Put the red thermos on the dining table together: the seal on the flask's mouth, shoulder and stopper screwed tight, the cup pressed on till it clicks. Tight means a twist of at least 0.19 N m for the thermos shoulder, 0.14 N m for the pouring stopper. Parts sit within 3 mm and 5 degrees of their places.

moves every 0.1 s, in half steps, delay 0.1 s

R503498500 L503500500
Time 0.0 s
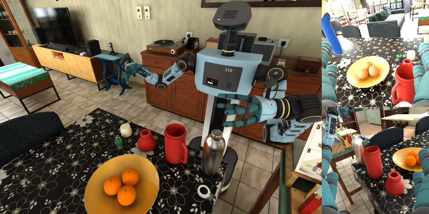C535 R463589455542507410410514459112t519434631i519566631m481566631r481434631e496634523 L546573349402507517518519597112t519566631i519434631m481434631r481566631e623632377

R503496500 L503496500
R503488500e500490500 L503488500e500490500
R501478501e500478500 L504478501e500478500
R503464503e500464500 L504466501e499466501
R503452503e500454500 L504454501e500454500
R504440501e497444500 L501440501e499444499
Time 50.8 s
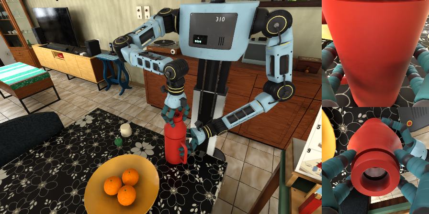C535 R511607379500600500579500561048t519468630i519532631m481530630r481470630e458547434 L514645380406518472472501596089t519553631i519447632m481448632r481553632e627591406

R501500504503650500500
R503500503502650499500
R503500503502650499500
R501500504500650500500e507520505
R501500504500650500500
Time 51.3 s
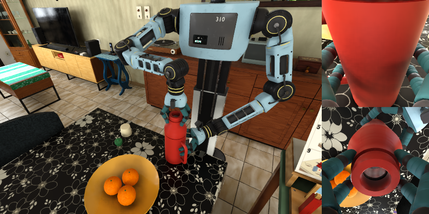C535 R511607378500600500594500467048t519468630i519532631m481530630r481470630e459551435 L514645380406518472472501596089t519553631i519447632m481448632r481553632e627591406

R503500503500650500500
R503500503502650499500
R503500503502650499500
R503500503502650499500
R503500503500648500500e512526506
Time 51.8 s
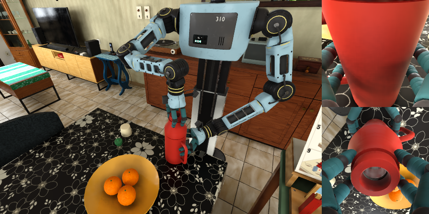C535 R510607379500600500513500401048t519468630i519532631m481530630r481470630e461556437 L514645380406518472472500596089t519552631i519447632m481448632r481553632e627591405

R503498503500648500500
R503498503500650500500
R503498503502650499500
R503498503502650499500
R503498503500650500500
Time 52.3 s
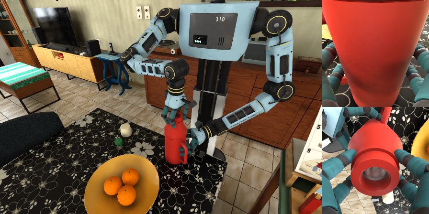C535 R510608379499600500424500435048t519468630i519532631m481530630r481470630e463562438 L514645380406518472472500596089t519552631i519447632m481447632r481553632e627591405

R503498500500650500500e522532508
R501498502500650500500
R503498500499642498500
R501498502500606500500i501469490m501472491r501528491
Ri501469490m501472491r501528491
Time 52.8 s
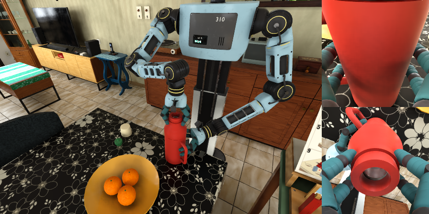C535 R511608379500600501402500518048t519468630i519532631m481530630r481470630e468568440 L514645380406518472472500596089t519552631i519447632m481447632r481552632e627591405

Ri501469490m501472491r501528491
Ri501469490m501472491r501528491
Ri501469490m501472491r501528491
Ri501469490m501472491r501528491
Rt499514497i501476494m501479494r501521494
Rt500505500i500492499m500493499r500507499
Rt500499500i500501500m500501500r500499500
R501498502499498498500t500497500i500503500m500503500r500497500
R501498502499490498500t500495500i500504500m500504500r500496500
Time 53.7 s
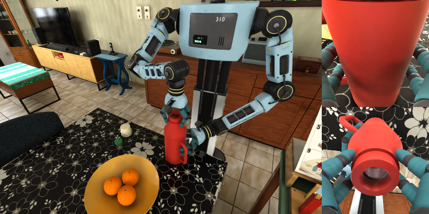C535 R511608379500600501410499543051t519467630i519534631m481532631r481468631e469570440 L514645380406518472472500596089t519552631i519447632m481447632r481552632e627591405

R501498502499460498500t500491500i500508500m500510500r500491500
R501498502500424500500t500494500m500510500r500491500e481476492
R501500504498396501500i500504500m500506500r500494500
R500500503500380500500m500502500r500498500
R500500503500372500500
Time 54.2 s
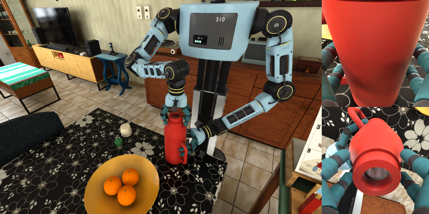C535 R511608379500600500401500514066t519459630i519541631m481541631r481459631e467568440 L514645380406518472472500596089t519552631i519447632m481447632r481552632e627591406

R500498503500370500500
R501498502499368498500
R500498503500368500500
R500498503502368499500e482468491
R500498503500374500500
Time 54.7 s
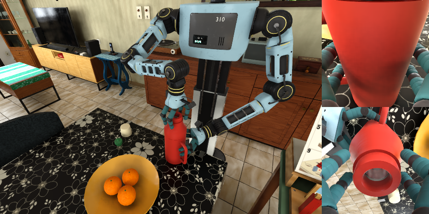C535 R511608379500600500425499434066t519459630i519541631m481541631r481459631e464563438 L514645380406518472472500596089t519552631i519447632m481447632r481552632e627591406

R501500502502408499500
R501498502500446500500
hold
hold
Lt500467499m500547494r500453494
